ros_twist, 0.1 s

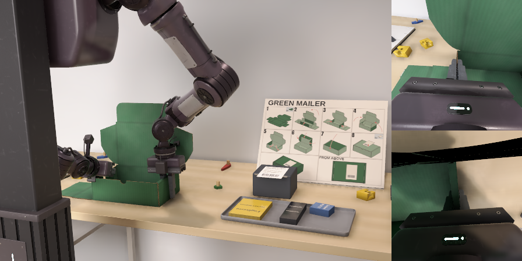R 358 -132 17, 0 -5 -100, 1 -100 5, 12. L 392 100 63, 93 2 -37, 2 -100 0, 2. Base. Camera -894 -745 492, 91 37 -19, 37 -93 -3

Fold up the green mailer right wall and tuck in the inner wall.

right_twist: {linear: {x: 0.004, y: -0.001, z: -0.002}, angular: {x: 0.00, y: 0.00, z: 0.00}}
right_gripper: {position: 0.009}
left_twist: {linear: {x: 0.013, y: -0.001, z: 0.039}, angular: {x: 0.00, y: 0.05, z: 0.01}}
left_gripper: {position: 0.023}
cmd_vel: {linear: {x: 0.000, y: 0.000}, angular: {z: 0.00}}
